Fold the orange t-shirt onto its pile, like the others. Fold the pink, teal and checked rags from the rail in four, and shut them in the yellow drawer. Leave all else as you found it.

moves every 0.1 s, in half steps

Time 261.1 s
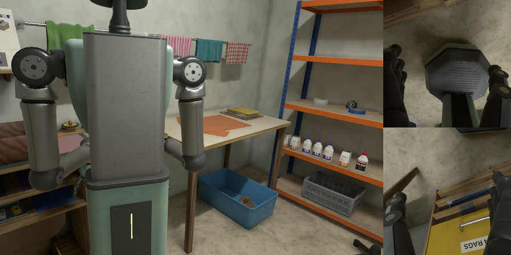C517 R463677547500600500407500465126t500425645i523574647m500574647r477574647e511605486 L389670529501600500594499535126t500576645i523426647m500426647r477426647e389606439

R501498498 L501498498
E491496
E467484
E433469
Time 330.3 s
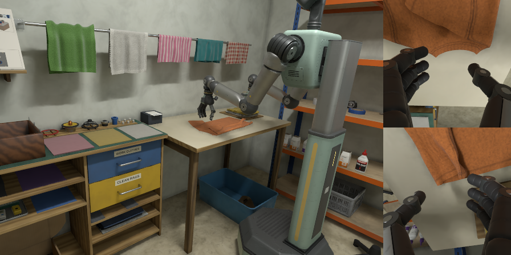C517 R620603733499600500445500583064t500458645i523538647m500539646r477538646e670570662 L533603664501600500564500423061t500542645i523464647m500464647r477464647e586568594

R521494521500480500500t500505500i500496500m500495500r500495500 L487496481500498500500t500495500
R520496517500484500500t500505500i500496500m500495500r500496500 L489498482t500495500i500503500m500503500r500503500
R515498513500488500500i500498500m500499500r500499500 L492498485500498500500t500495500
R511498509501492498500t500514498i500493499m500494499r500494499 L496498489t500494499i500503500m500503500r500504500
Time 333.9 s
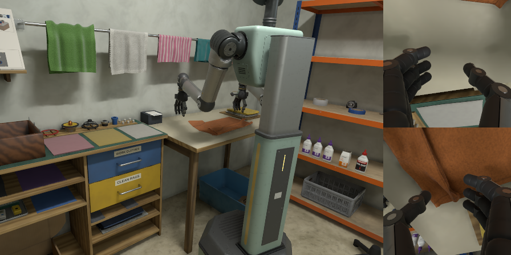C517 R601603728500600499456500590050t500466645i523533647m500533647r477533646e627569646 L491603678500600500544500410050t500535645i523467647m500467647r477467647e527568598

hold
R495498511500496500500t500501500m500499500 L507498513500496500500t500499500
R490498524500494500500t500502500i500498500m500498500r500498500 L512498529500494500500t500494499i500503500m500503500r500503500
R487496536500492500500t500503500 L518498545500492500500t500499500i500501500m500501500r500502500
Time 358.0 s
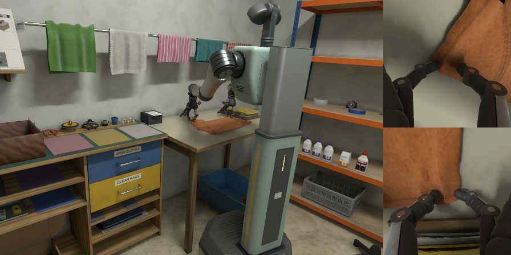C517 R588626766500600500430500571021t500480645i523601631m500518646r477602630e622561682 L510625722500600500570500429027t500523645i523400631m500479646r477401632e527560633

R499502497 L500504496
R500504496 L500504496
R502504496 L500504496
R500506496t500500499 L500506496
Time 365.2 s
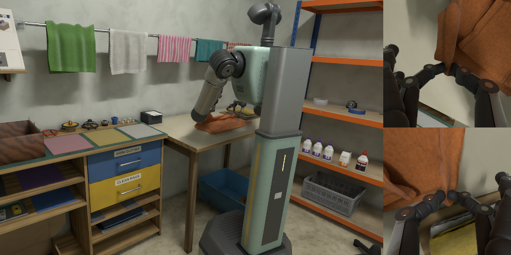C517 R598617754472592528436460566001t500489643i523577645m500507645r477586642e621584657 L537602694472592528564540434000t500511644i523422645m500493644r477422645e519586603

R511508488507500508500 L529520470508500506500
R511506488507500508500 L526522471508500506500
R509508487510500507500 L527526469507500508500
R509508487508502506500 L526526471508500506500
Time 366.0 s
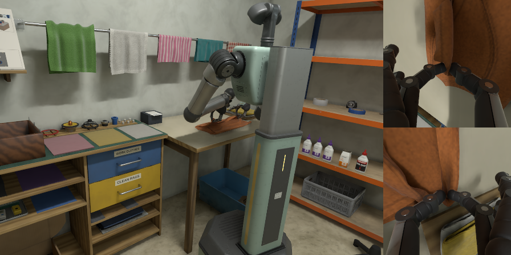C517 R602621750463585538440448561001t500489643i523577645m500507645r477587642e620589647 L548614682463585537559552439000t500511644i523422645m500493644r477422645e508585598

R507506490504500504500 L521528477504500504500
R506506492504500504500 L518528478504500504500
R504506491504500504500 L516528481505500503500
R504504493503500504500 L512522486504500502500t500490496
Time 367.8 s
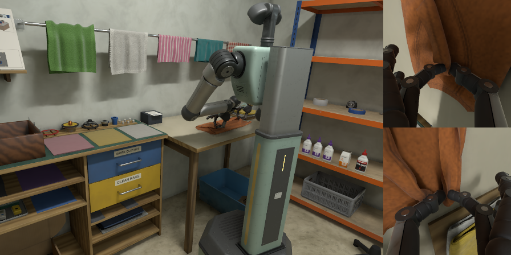C517 R604623748462583540442445560001t500489643i523578645m500507645r477587641e621591644 L553622677461583540558556441000t500511644i523422645m500493645r477422645e505583598

R504498496494500495500t500501500i500516491m500499499r500507495 L506502492494500495500t500499500i500486492m500501500r500484491
R501498498491500491500t500496501m500506501r500512491 L504502496493500492500t500504501i500481488m500494502r500483490
R498500499490500488500t500496501i500513491m500506501r500512491 L501502498493500492500i500483489m500494502r500487491
R497500501488500489500t500493501i500512491m500509502 L501502498493500492500t500506501i500488491m500491502r500489491
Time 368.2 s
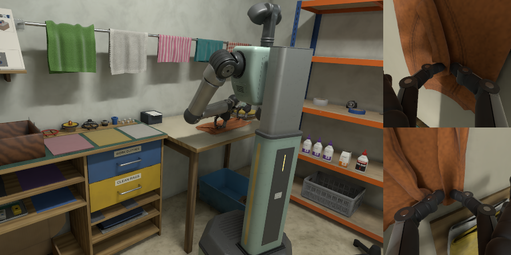C517 R604624748467588534438453563008t500486644i523594636m500512646r477596635e622590647 L554622676466587535561549438008t500514645i523402633m500488646r477405635e509586595

R497500501488500489500t500497501m500504501 L499502497493500492500t500502501i500493494m500497501r500492494
R498500499490500488500t500495500i500506495m500505500r500504497 L499500497493500492500t500503500m500497500r500495497
R499500497490500488500t500498500m500501500r500504496 L498498499492500494500r500497498
R498498499488500489500t500495500m500504500r500504496 L501500498492500494500t500503500
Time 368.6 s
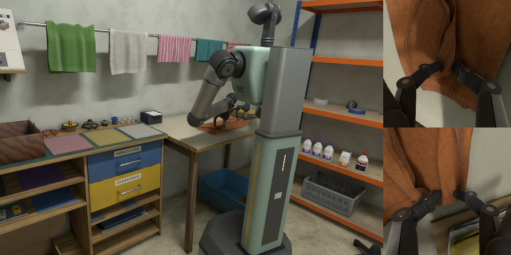C517 R604625748475593526435464567017t500482645i523602630m500517646r477600631e623588651 L554623676471591529563541435014t500516645i523398629m500485647r477398629e513590592

R498496499488500489500t500498500i500501499m500501500 L501500498493500492500
R499498497490500488500t500495500m500505500 L498498499493500492500
R500498496490500488500t500498500m500501500 L498498499493500492500
R502496496489500490500t500495500m500504500 L501498498493500492500
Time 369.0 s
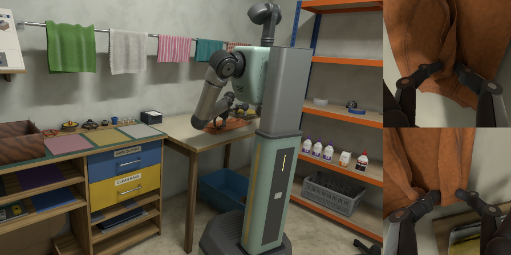C517 R604625748483597518432476570023t500479645i523602629m500520647r477602629e624586655 L554623676477594524566533432016t500518645i523398629m500484647r477397629e519592590

R501496498489500490500t500497500m500502500 L499500497492500494500
R500498496488500489500t500495500m500505500 L498500499492500494500
R500498496488500487500t500498500m500502500 L499500497491500491500t500501500
R502498496490500488500t500496500m500504500 L499498497491500491500
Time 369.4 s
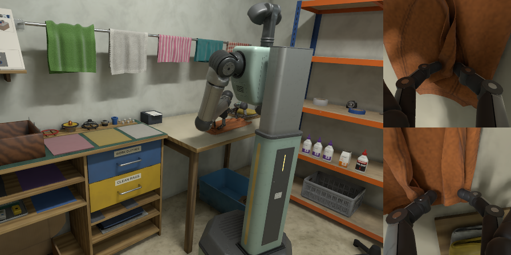C517 R605625748490599510431486571031t500475645i523602629m500524647r477603629e624584660 L554623676482597518567526431016t500518645i523398629m500484647r477397629e525594589

R503496495489498490500t500498500m500502500 L501498498493500492500
R504496493489500490500t500495500m500505500 L501500498494500495500
R504498491489500490500t500498500m500501500 L502500496494500495500
R506496487491500491500t500496500m500504500 L504498493494500495500
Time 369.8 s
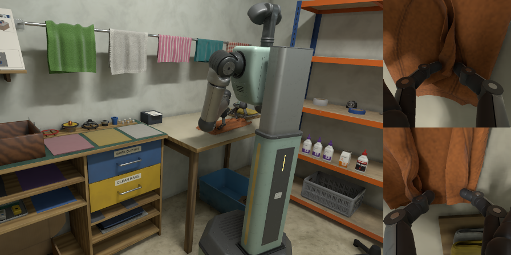C517 R606625746498600502430497572038t500471645i523602629m500527647r477603629e624581663 L555623676487598513568518429017t500518645i523398629m500484647r477397629e529595589

R509496487491500491500t500498500m500501500 L507498490494498495500
R511496483491500491500t500495500m500505500 L511498488496500496500
R513494482491500491500t500498500m500501500 L512498486496500496500
R513496482493500492500t500496500m500504500 L512498486496500496500
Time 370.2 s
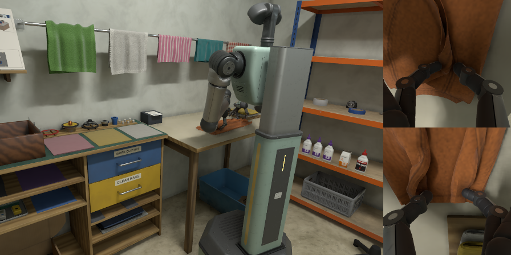C517 R609624743505600494430508571045t500468645i523602629m500531647r477603629e623581664 L557623673491599508569512429017t500518645i523398629m500484647r477397629e532595588

R513496482495500493500t500498500m500501500e512508495 L512498486497500496500
R516496481496500496500t500495500m500504500e519516485 L513498484499500497500
R517496479t500498500m500502500e523520480 L515498483
R517496479t500495500m500505500e527522478 L515498483
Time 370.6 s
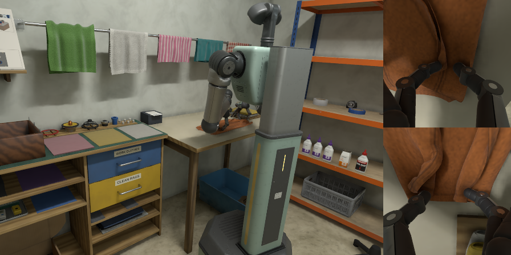C517 R612624739508599492431511571051t500465645i523602629m500534647r477603629e626584660 L560623670493599507569510429017t500519645i523398629m500484647r477397629e533596587

R516496481t500498500m500502500e530520481 L513496484502500501500
R513496484t500495500m500504500e534516486 L513496484
R509496487t500495500m500504500e534512490 L512496486501500503500m500499500
R507494490504500502500e522508491 L508494488503500504500
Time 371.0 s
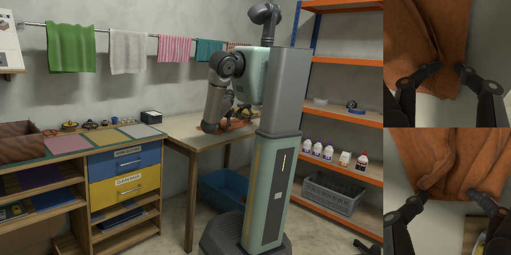C517 R615623736508599492431511571060t500460645i523602629m500538647r477603629e633588657 L563623668491599508569512429017t500519645i523398629m500484647r477397629e532596585

R503492495506500505500t500499500m500501500e507506490 L506492492506500505500t500501500m500498500
R500490496507500508500 L506492492509500509500
R500486496509500509500t500501500m500498500 L504490491511500510500
R502482496511500510500t500503500i500499501m500495500r500499501 L504486493512500511500t500502500m500498500
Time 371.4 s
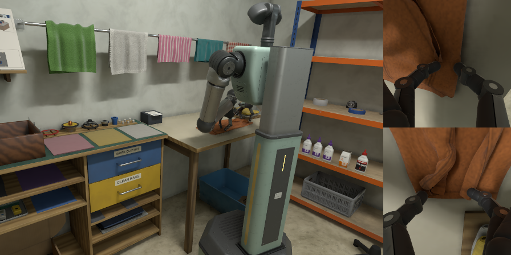C517 R615621736501600498430502571060t500460645i523602629m500538647r477603629e634589653 L564621666485598516568522430020t500519645i523398629m500482647r477397629e527595586

R500480496511500510500t500501500i500500501m500499500r500500501 L504484493511500510500
R499478497509500509500t500503500m500497500 L503484495509500509500t500503500m500498500
R501480498509500509500t500501500m500499500 L503484495509500509500t500502500
R501484498508500506500t500501500 L502486496508500506500t500502500m500498500
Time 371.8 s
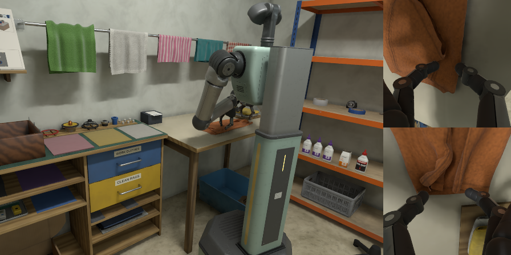C517 R615618736495600505430493571056t500462645i523603629m500536647r477601630e632591650 L565618666478595522566531432024t500522645i523398629m500480647r477397629e521593589

R499486497505502503500r500502498 L500490496506500505500
L499494497m500499500
hold
R501498498
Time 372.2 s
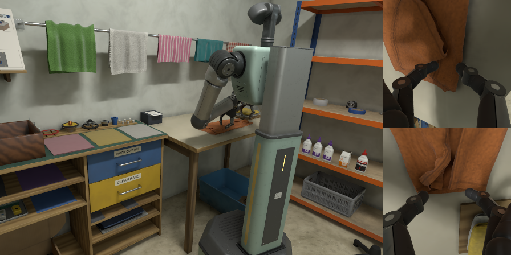C517 R615616736494600507431491572056t500462645i523602629m500536647r477601631e631591649 L565617666476594524565534433026t500523645i523398629m500479647r477397629e519592590

hold
hold
hold
R502498492503504504500t500501500
R504500488506508505500t500502500m500499500r500502498
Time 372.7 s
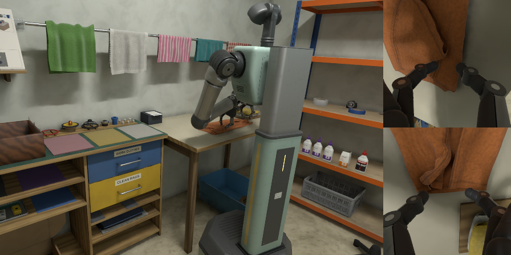C517 R615616736493599508432489572056t500462645i523602629m500536647r477601631e631592648 L565617666476594524566534433026t500523645i523398629m500479647r477397629e519592590

R504502484508512506500t500503500m500496500r500501499
R505502482510514507500t500506499i500497503m500490498r500499501
R505504485510516507500t500501500i500500499m500499500r500502498
R504508488510516507500t500501500i500501499m500501500r500503497
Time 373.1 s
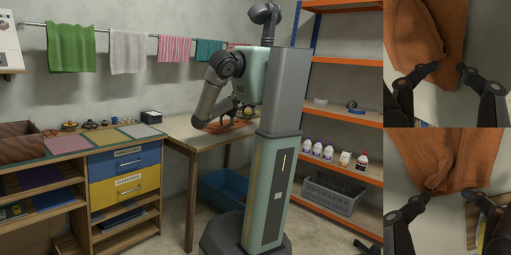C517 R616617733489598515440481578046t500466644i523601631m500530646r477600632e631594641 L565617666476594524566534433026t500523645i523398629m500479647r477397629e519592590

R501510494510514507500
R500510496508512506500
R501516498508510506500r500504497
R499520502506510505500
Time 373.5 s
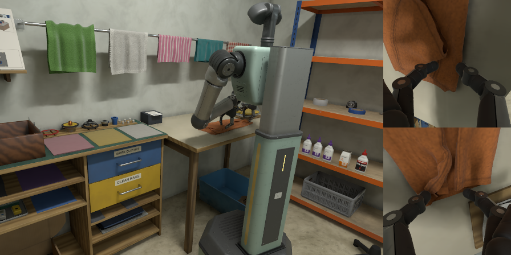C517 R617619732486597522448474581049t500465645i523603629m500532646r477600631e631596635 L565617666476594524566534433026t500523645i523398629m500479647r477397629e519592590

R497516505505508503500r500502498
R497506510504506502500
R495502513502504501500
R494500517
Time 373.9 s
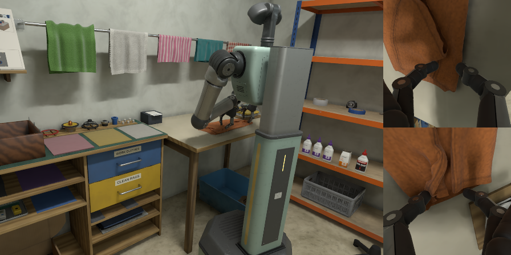C517 R616623735485595526453470583049t500465645i523603629m500532646r477603629e632596635 L565617666476594524566534433026t500523645i523398629m500479647r477397629e519592590

R494498521500504500500
R493498523
R493498523500504500500
R492498521
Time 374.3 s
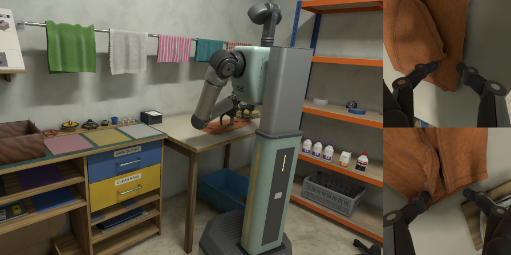C517 R615623740485596526455471584049t500465645i523603629m500532646r477603629e632595640 L565617666476594524566534433026t500523645i523398629m500479647r477397629e519592590

R492496521
R491494522
R492496521
R493496519
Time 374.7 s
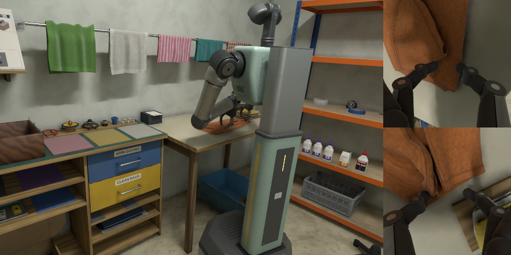C517 R613622745486596526456471585049t500465645i523603629m500532646r477603629e632593644 L565617666476594524566534433026t500523645i523398629m500479647r477397629e519592590

R496494512500502500500
R499490506498504499500
R498484504
R498478504496504498500
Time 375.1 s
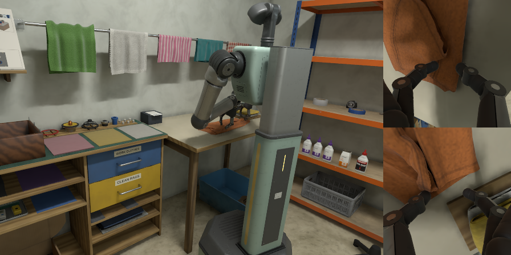C517 R612621747487596525457472586049t500465645i523603629m500532646r477603629e632592647 L565617666476594524566534433026t500523645i523398629m500479647r477397629e519592590

R499474502496504498500
R502474501497504496500
R500478500
R501484498498502499500
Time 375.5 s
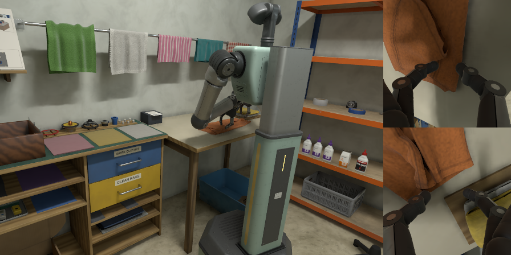C517 R613616748489597523459474588049t500465645i523603629m500532646r477603629e633591651 L565617666476594524566534433026t500523645i523398629m500479647r477397629e519592590

R499490497
hold
hold
hold
L494498499501500498500t500502500m500498500
